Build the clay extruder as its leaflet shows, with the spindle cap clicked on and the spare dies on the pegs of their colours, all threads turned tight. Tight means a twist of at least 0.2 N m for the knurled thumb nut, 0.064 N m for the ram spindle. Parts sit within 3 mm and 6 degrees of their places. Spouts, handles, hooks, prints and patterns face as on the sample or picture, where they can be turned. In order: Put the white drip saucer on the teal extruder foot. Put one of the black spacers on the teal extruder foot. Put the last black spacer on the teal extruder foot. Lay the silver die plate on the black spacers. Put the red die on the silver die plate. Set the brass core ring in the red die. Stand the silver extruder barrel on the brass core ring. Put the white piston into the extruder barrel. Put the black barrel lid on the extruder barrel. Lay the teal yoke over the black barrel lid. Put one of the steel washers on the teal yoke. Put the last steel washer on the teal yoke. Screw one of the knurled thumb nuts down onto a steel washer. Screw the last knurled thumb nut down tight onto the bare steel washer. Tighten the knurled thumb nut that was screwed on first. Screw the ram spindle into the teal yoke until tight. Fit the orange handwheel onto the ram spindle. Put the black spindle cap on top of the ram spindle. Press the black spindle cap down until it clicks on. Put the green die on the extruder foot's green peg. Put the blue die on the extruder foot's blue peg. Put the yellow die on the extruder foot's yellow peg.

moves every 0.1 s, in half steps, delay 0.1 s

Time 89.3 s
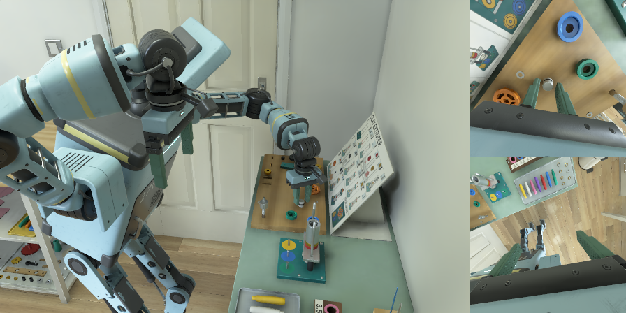C531 R469602406499600500471500404110e398570385 L553716526500600500406500465031e516650593

hold
L500500500500500500469
hold
hold
hold
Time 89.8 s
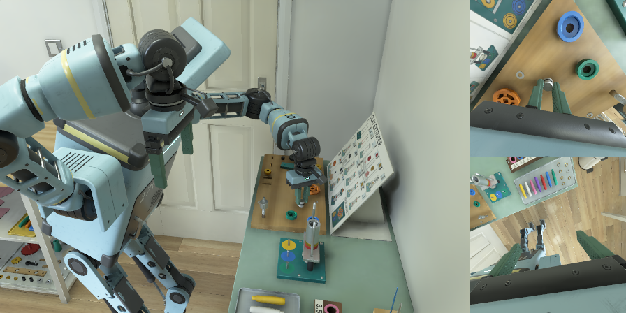C531 R469602406499600500471500404110e398570385 L553716526500600500406500465018e516650593

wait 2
L496488488
L491472471
L479458450500498500500
L468452434500496500500
L461450425
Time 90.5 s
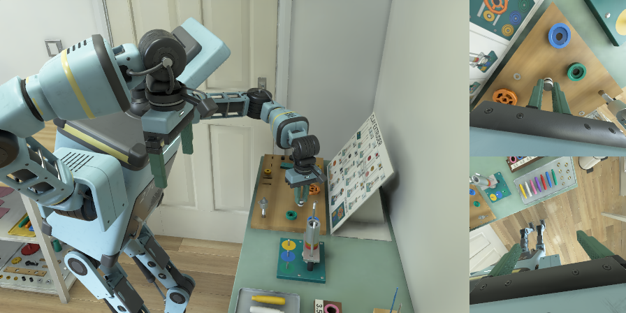C531 R469602406499600500471500404110e398570385 L551711520500600500407500464018e518649590

L460450422500498500500
L460448420500496500500
L462448421e521474435
L465450418500496500500
L468450417
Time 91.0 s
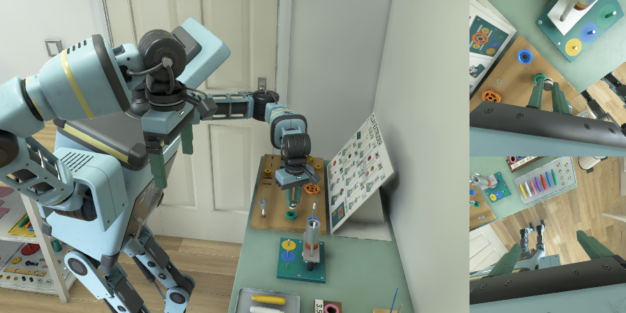C531 R469602406499600500471500404110e398570386 L540697500500600500408500461018e523644575

L478452414499498502500
L488450413499498502500
L507456413500496500500
L527462416
L551476429498498499500
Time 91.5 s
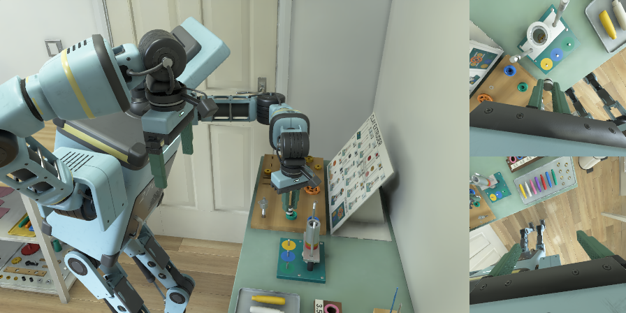C531 R469602406499600500471500404110e398569385 L536684477499600501409500459018e526638553

L567488449498496499500
L563498471
L547502487
L524504498501500498500
L508502501
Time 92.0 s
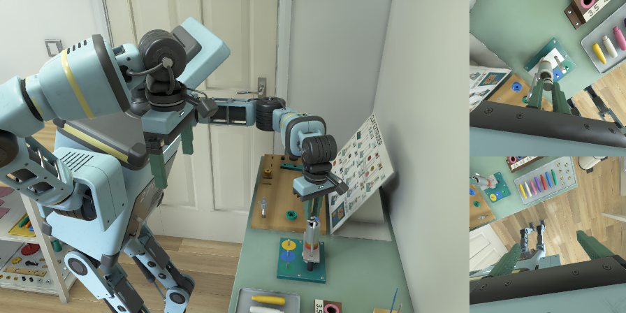C531 R469602406499600500471500404110e398569385 L550681464499600500410499457018e524635537

hold
hold
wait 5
L500504500
L500510500
L500512500
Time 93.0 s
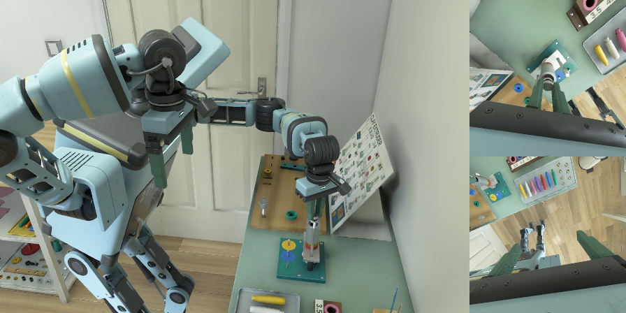C531 R469602406499600500471500404110e398569385 L551681464499600500410500457018e524635537

L501510498
L501510498
L500514500
L500514500
L500514500
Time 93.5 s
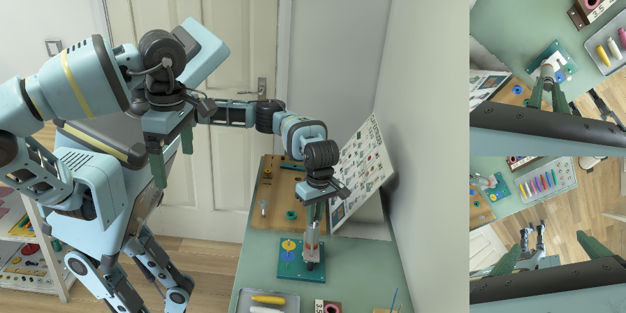C531 R469602406499600500471500404110e398569385 L551684464499600500410500457018e524637536

hold
hold
hold
L499500502500500500510
L500500500500500500509
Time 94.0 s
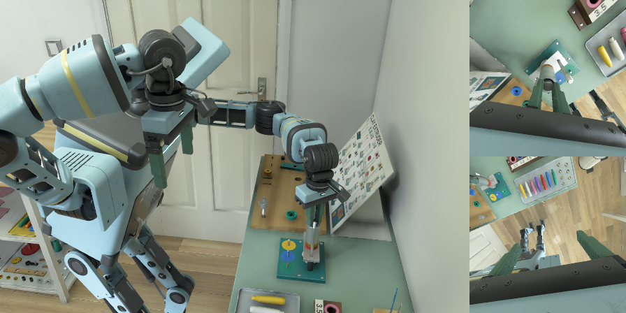C531 R469602406499600500471500404110e398569385 L551686464499600500410500457018e524638537

hold
L500500500
hold
hold
hold
L488480504
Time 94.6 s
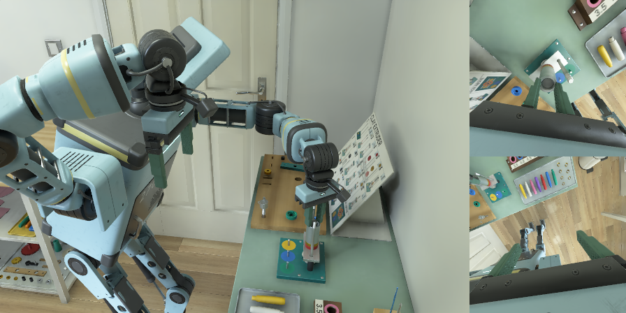C531 R469602406499600500471500404110e398569385 L551686464499600500410500457027e524638537

L473456510
L456438527
L445436546
L449446573500498500500
L457458591
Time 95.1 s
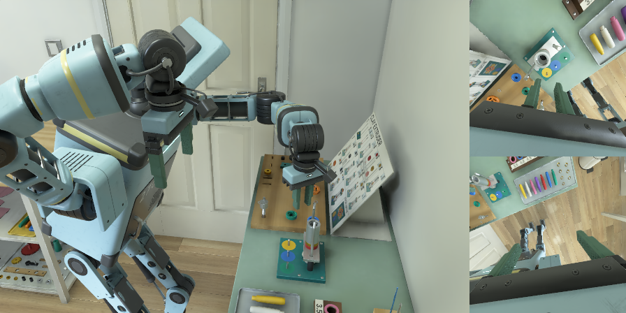C531 R469602406499600500471500404110e398569385 L541673472500600500410500457027e526633545

L472476603
L485490609
L492504612501498503500e484504611
L499510612
L505516612
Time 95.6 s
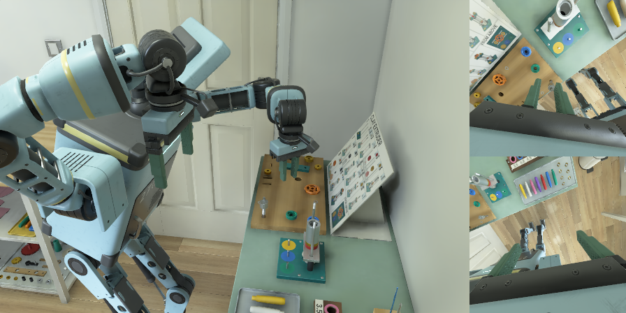C531 R469603406499600500471500404110e398570385 L536670500500600500410500455027e524632572

L509520612502500501522
L513526608
L513528607
L516530605500498500500
L518532604
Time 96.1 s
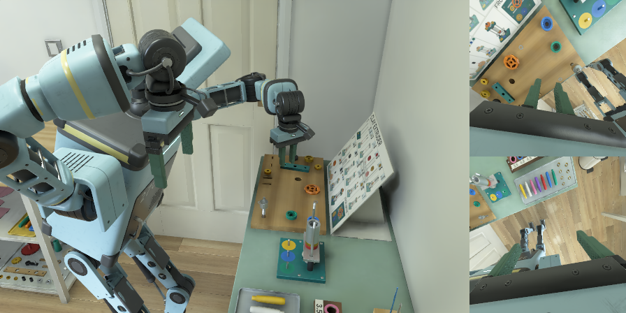C531 R469602406499600500471500404110e398570385 L539676529500600500411500455027e514636598

L518534604e440506572
L521538603
L521540603
L522542601
L524540600500498500500
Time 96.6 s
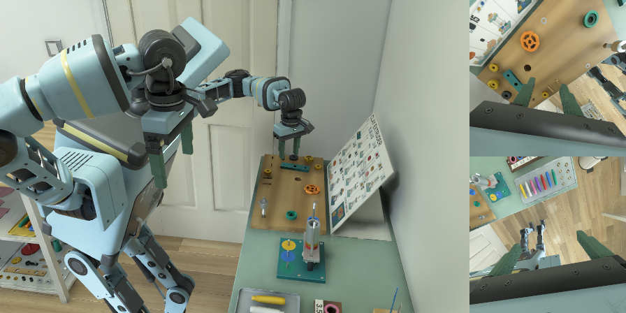C531 R469602406499600500471500404110e398569385 L544686557500600500411500455049e499639616

L524544600
L525546598
L525548598
L525550596
L524552593500498500500
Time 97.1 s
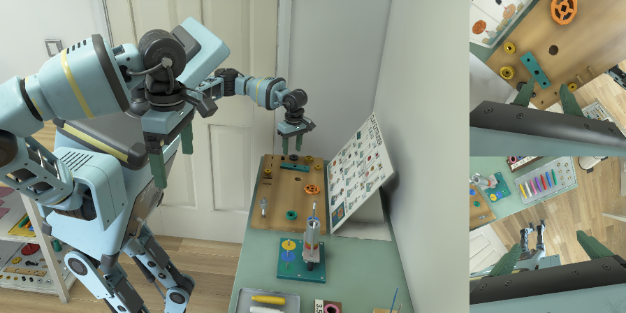C531 R469602406499600500471500404110e398569385 L551698583499600500411499454049e487640625

L524554587
L521552579
L513544558
L507532534
L504516514
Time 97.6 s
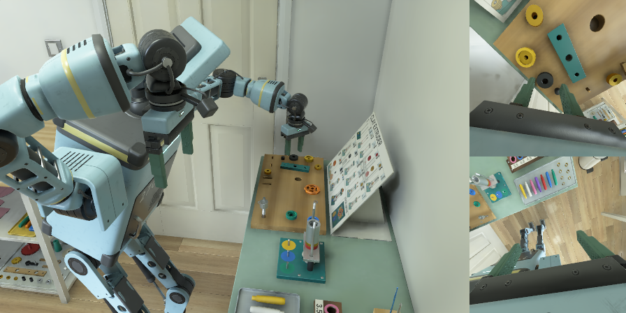C531 R469602406499600500471500404110e398569385 L556711603499600499412499453049e484642627

L501504503
hold
hold
hold
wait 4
L500514500
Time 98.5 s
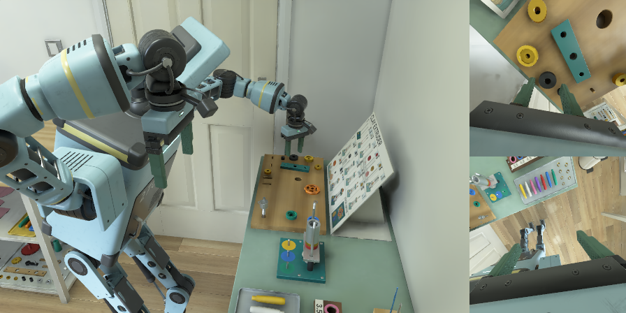C531 R469602406499600500471500404110e398569385 L556712604499600500412499453049e484642627

L500528500
L500530500
L500520500
hold
hold
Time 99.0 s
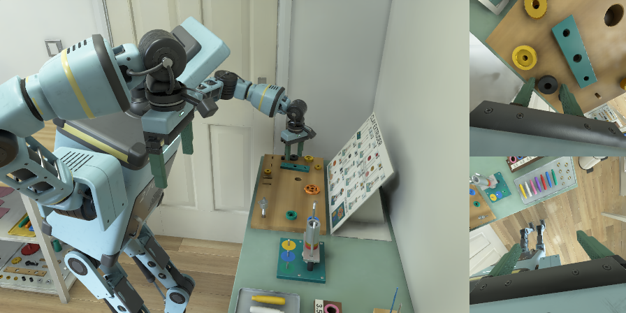C531 R469602406499600500471500404110e398569385 L556718604499600500412499453049e485644626

L500500500500500500460
L500502500500500500460
L500502500500500500460
L500500500500500500490
L500500500500500500490
L500500500500500500490
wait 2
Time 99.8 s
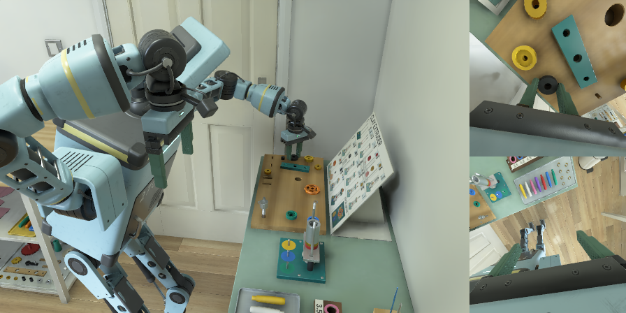C531 R469602406499600500471500404110e398569385 L556718604500600500412499453036e485644626

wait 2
L500482489
L499464474
L498446451
L499436432500502500500
L497434418e524488487
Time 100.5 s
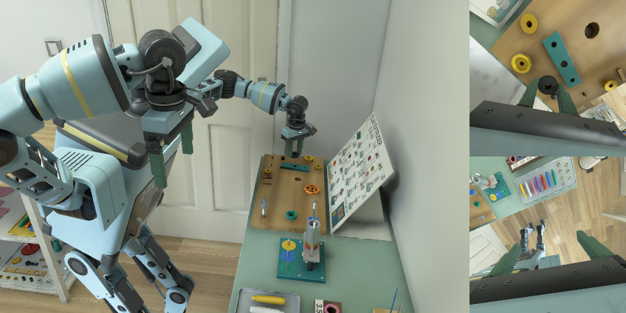C531 R469602406499600500471500404110e398569385 L556709597500600500412500453036e485643626

L497436412500502500500e529488483
L497438412500502500500e536490477
L497442412500504500500
L498444410
L497446408499502502500
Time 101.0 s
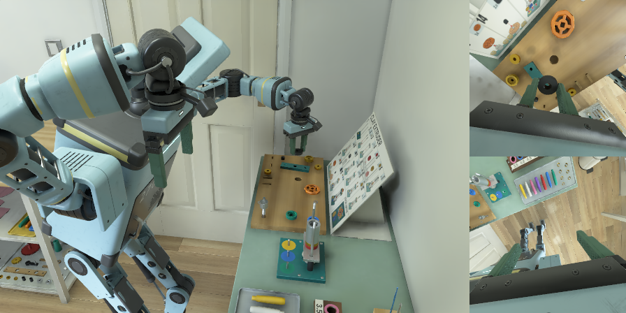C531 R469602406499600500471500404110e398569386 L555693573500600500410501456036e492640621

L497444408499502502500
L497446406500502500500
L497450406500502500500
L495452405500504500500e550480443
L495452405
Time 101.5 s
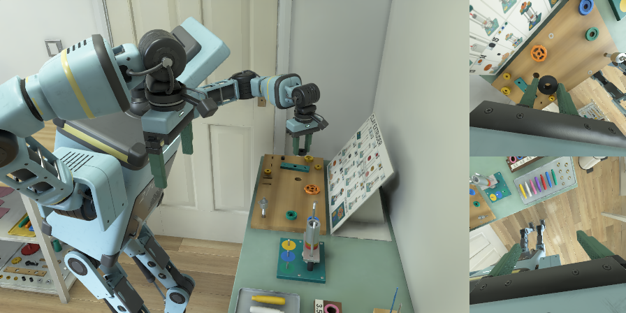C531 R469602406499600500471500404110e398569385 L554678548500600500410500457036e505638609

L498454404500502500500
L497456401
L497458401498502499500e539472425
L497462399498504499500e534460421
L497464399e529458417
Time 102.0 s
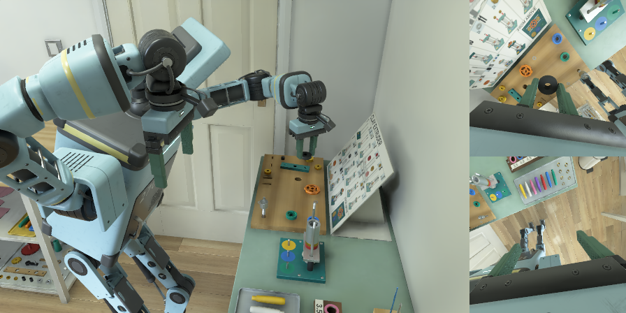C531 R469602406499600500471500404110e398570386 L553666522500600500409500459036e518632591

L496470397500502500500
L496472397
L495482394500502500500e516474408
L497486395498504499500e507462407
L497498395
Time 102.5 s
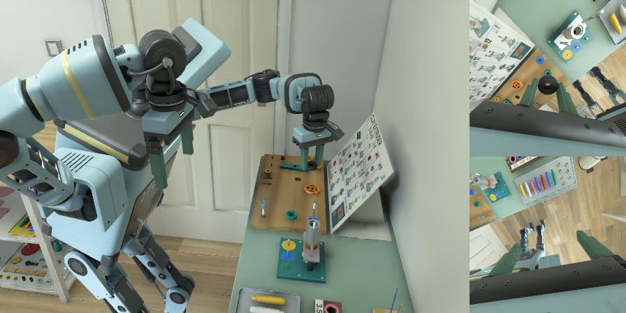C531 R469603406499600500471500404110e398570386 L552660494499600501408500461036e524623567

L497508395498502499500
L496542403500502500500
L498558415
L499576436500502500500
L498584457498504499500
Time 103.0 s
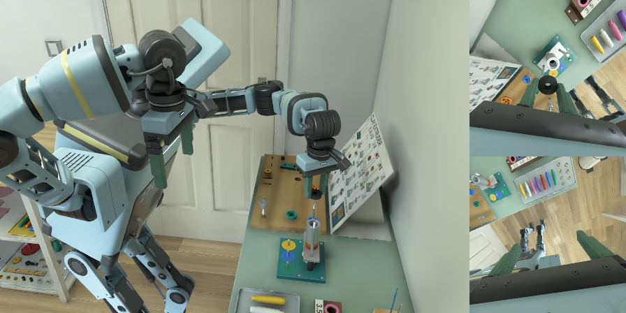C531 R469602406499600500471500404110e398570385 L551668469499600500407499463036e524623542

L499576478
L500558494
L500530500
L500510500
hold
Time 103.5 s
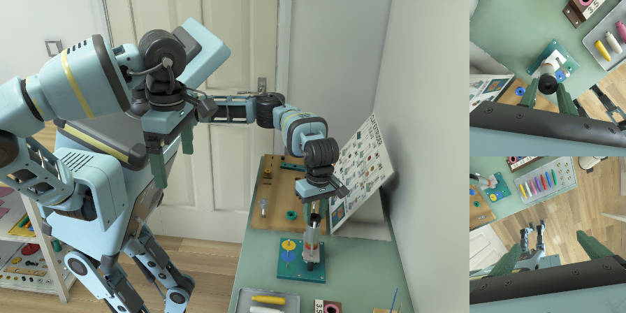C531 R469602406499600500471500404110e398570385 L551683465500600499406499465036e524632537

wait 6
L500504500
L500508500
L497510501
L500510500
L500512500
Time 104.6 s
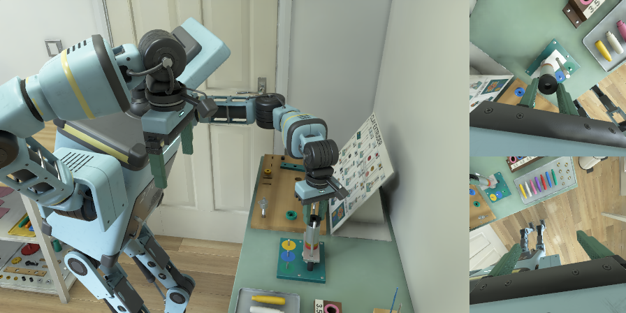C531 R469602406499600500471500404110e398570385 L550684465499600500406499465036e525632538

L500512500
L500508500
hold
hold
L500504500502500501510
L500504500502500501509
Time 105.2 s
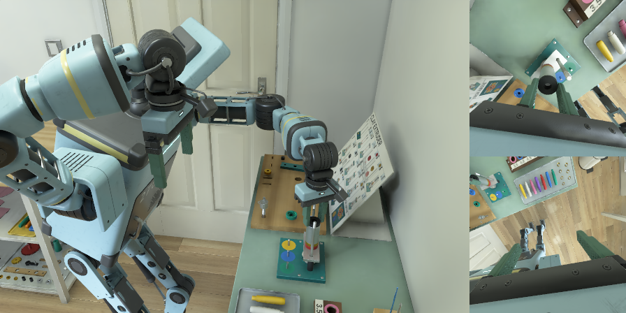C531 R469602406499600500471500404110e398570385 L550686465500600500406499465036e525633538

hold
hold
L500498500
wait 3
L500478500
L501454504500496500500
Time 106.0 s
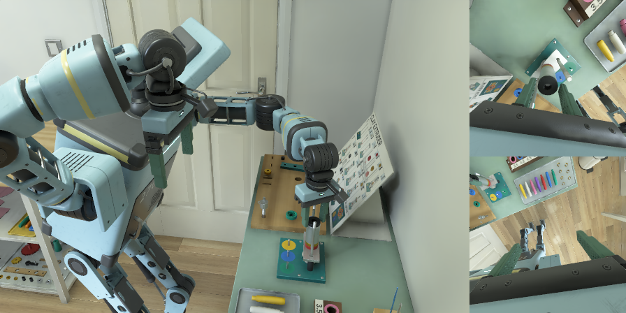C531 R469602406499600500471500404110e398570385 L550686464499600500406499465045e524633537

L501430522500490500500
L500424542500484500500
L503436569500482500500
L503460592500480500500
L504484603500480500500
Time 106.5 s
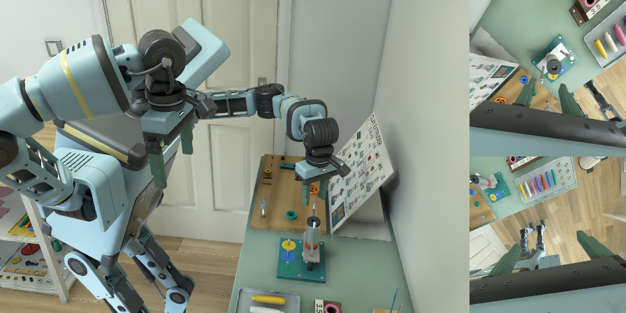C531 R469602406499600500471500404110e398570385 L551670473500600500411500455045e525626545

L503500605500480500500e496496601
L503512605500482500500
L503518605500482500500
L503526605501480503500
L504528603501480503500
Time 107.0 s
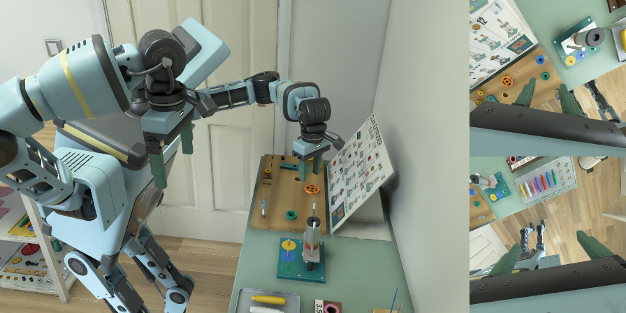C531 R469602406499600500471500404110e398570385 L552670501501600500420500440045e523626573

L504534601502480501500
L504536601500480500500
L503538601500480500500
L503540601500482500500
L504542597500482500500e458512566
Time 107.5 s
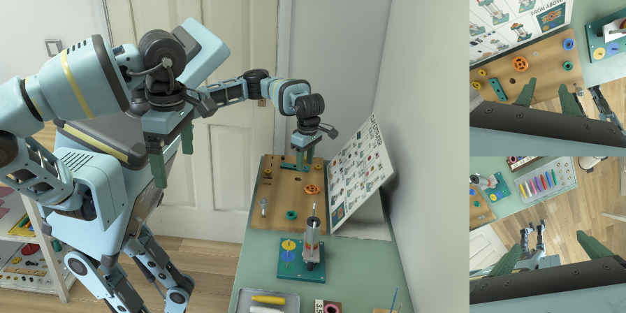C531 R469602406499600500471500404110e398570385 L553679529500600500433500426045e515632596

L504544597502480501500
L504544597502480501500
L502548596500482500500
L503550594500482500500
L503552592500480500500
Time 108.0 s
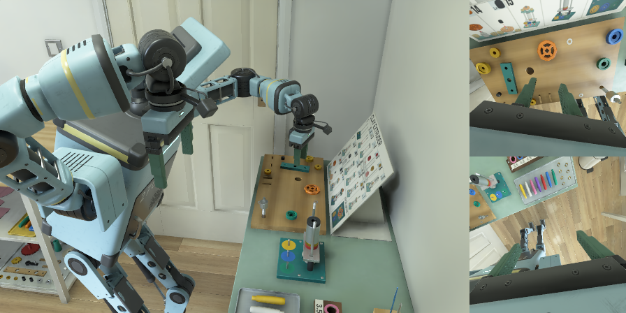C531 R469602406499600500471500404110e398570385 L554691555500600500447500415045e503636613

L504554591500480500500
L504556591500480500500
L502558584500482500500
L504556573500484500500
L503546552501488498500
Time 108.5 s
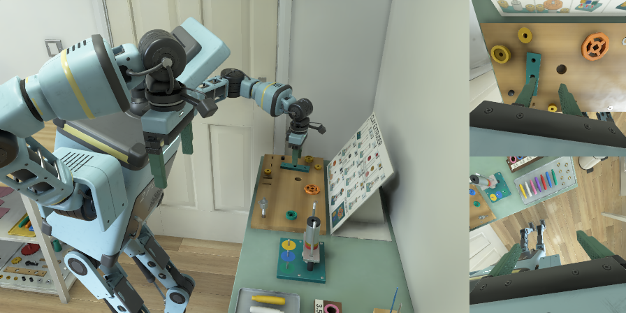C531 R469602406499600500471500404110e398570385 L555706579499600499463499407045e492640622

L500532530501492498500
L500516511
L501504503502498501500
hold
L500498500500500500500
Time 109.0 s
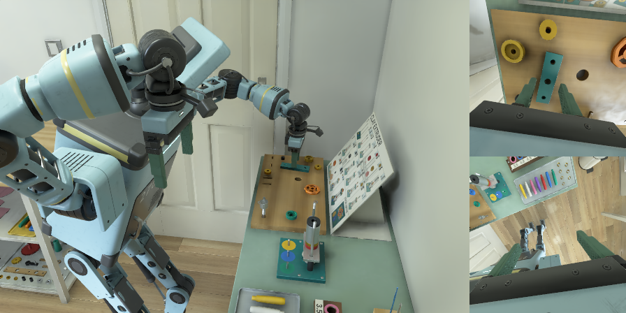C531 R469602406499600500471500404110e398570385 L555713586500600500469500405045e490642623

hold
L500500500
hold
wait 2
L500516500
L500530500
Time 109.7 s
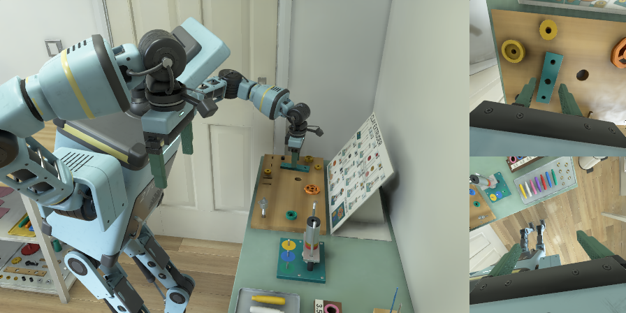C531 R469602406499600500471500404110e398570385 L555713586500600500469500405045e489642623

L500530500
L501518498
L501508498
hold
hold
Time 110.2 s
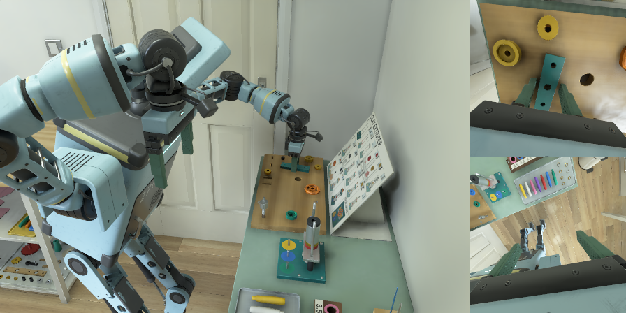C531 R469602406499600500471500404110e398570385 L556719586500600500469500405045e491643623

L500500500500500500460
L500500500500500500460
L500500500500500500460
L500500500500500500468
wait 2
L500482489500504500500
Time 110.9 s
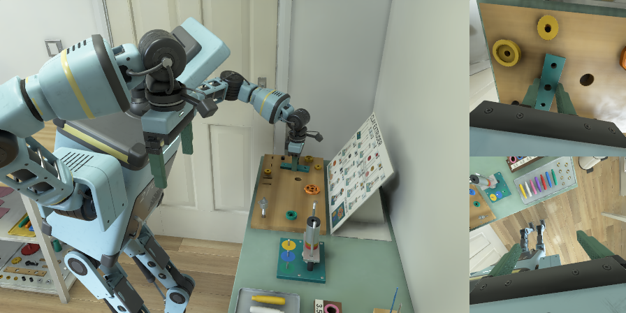C531 R469602406499600500471500404110e398570385 L556719586500600500469500405032e491643622

L499462474500512500500
L498444446500522500500e513482492
L497438425500528500500
L498436410500530500500
L497440406499532502500
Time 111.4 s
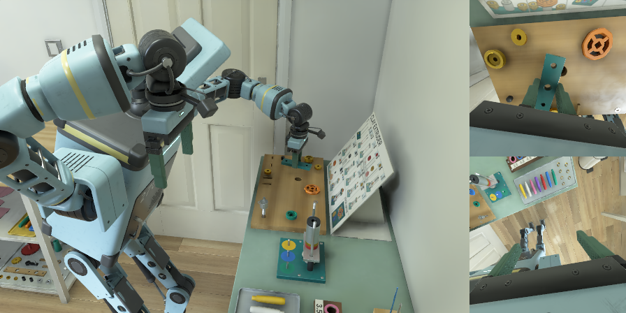C531 R469602406499600500471500404110e398570386 L555707574500600500454500411032e493640621

L498444404499534502500
L496446403500534500500
L497448401500532500500
L497450401500532500500e547478446
L497452401500532500500
